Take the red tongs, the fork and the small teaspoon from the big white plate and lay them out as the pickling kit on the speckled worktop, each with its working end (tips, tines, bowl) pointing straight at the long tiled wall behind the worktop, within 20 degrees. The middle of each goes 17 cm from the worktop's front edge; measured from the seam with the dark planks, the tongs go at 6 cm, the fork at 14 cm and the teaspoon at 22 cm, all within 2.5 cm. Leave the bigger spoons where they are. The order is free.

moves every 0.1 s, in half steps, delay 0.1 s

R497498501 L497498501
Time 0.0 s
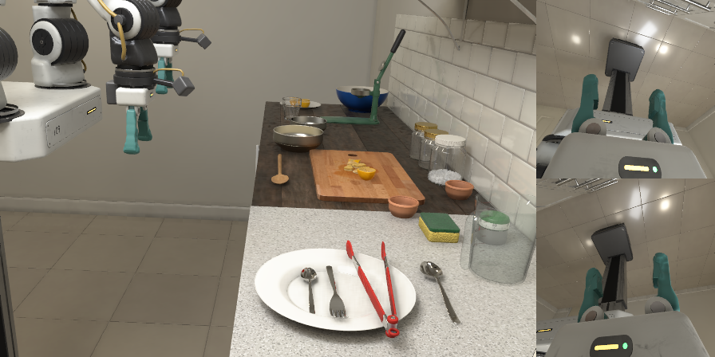C518 R449559464500600500497500400072e389459481 L447548541500600500497500400072e384458570

R497502501 L497502501
R497514501e500516500 L497514501e500516500
R497528501e498532499 L497530501e498532499
R497540501e500542500 L498540499e500542500
R498550499e506544500 L498550499e504542499
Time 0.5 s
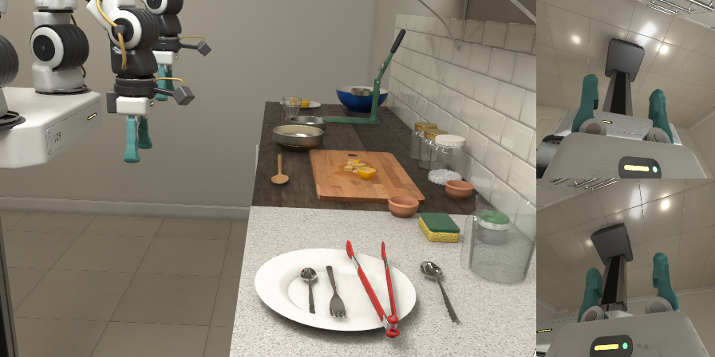C518 R449564464500600500497500400072e389462481 L447553541500600500497500400072e384461570

R498548499e506542500 L497548501e504542499
R499542502e502540501 L497542501e500540500
R499536502e498540499 L497536501e498540499
R497538501e498540499 L497538501e500542500
R497540501e500542500 L497542501e500542500
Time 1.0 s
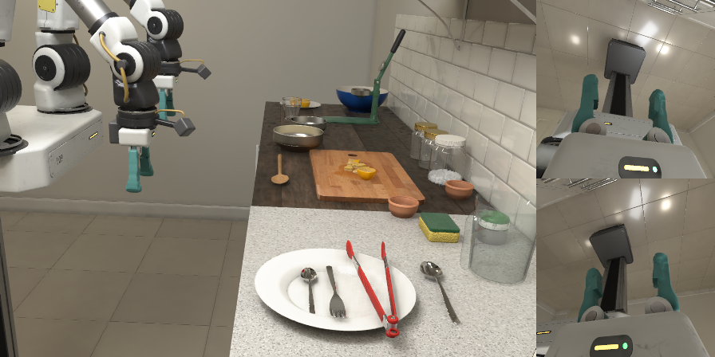C518 R449577464500600500497500400072e391473481 L447565541500600500497500400072e385472569

R497540501e499540502 L498540499e500542500
R498538499e497542501 L497538501e500542500
R497536501e496542499 L497536501e497542501
R497530501e492540499 L497530501e495542503
R497518501e492528499 L498516499e495530503
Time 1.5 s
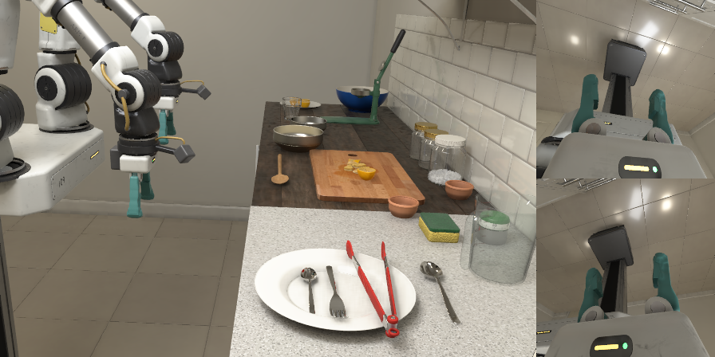C518 R449588464500600500497500400072e390485481 L447576541500600500497500400072e385484569

L497506501
hold
hold
hold
hold
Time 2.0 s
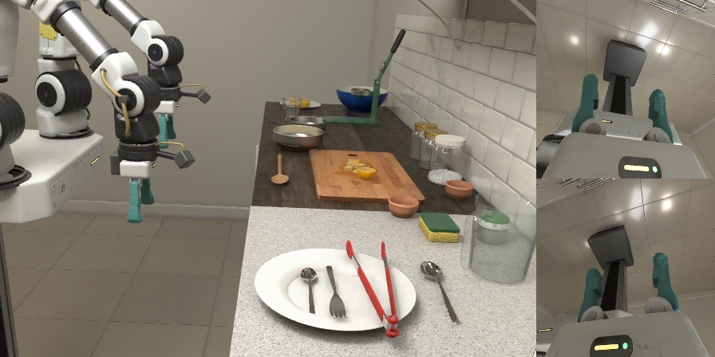C518 R449589464500600500497500400072e389489481 L447578541500600500497500400072e384488570

R521500492497490495460 L501498509500496500500
R547502484493480489460 L507498519500492500500
R572506477488466484460 L510500528500490500500
R593508471484454478460 L512500533500486500500
R603508466483448476480 L512500535500486500500
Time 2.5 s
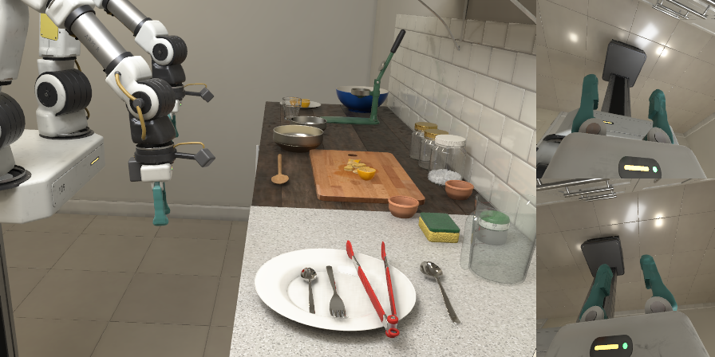C518 R461590460509599495516493402032e395490481 L449578546500600500503500400072e384488570

R608506465481446473500 L509498537500486500500
R608506465480444470500 L505498531500488500500
R608506465480444470500 L503498522501490498500
R608504465482444471500 L500500513
R607504467482446471500
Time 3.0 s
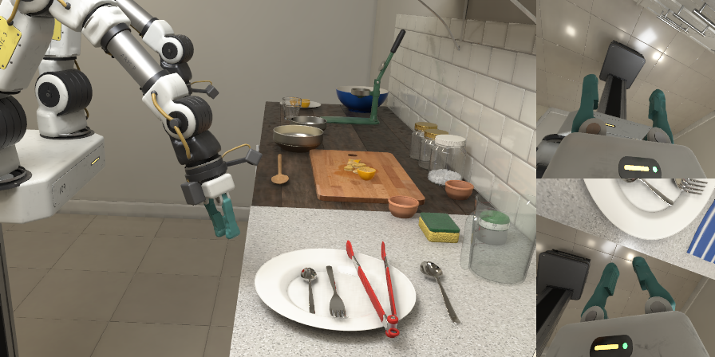C518 R491593451536593490558469425020e410497476 L451577553501600500515500401072e384488571

R609504468482446471500
R608506470482444471500
R607506469482444471500
R607508469482444471500
R602514472482446471500
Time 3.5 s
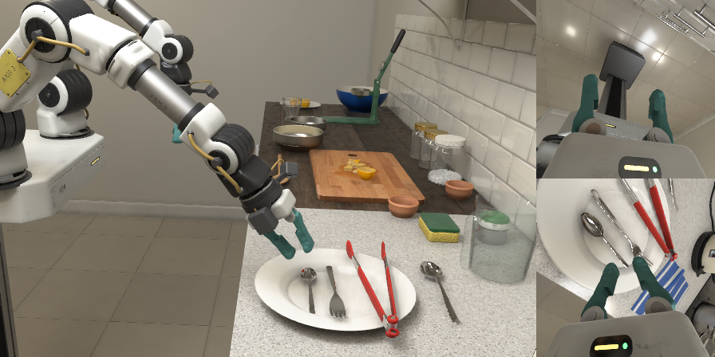C518 R521595442560580502576444468020e422512458 L451578553501600500515500401072e384488571

R590520474484452472500
R566526477488464477500
R541528484490476484500
R518516495495488490500
R504504501
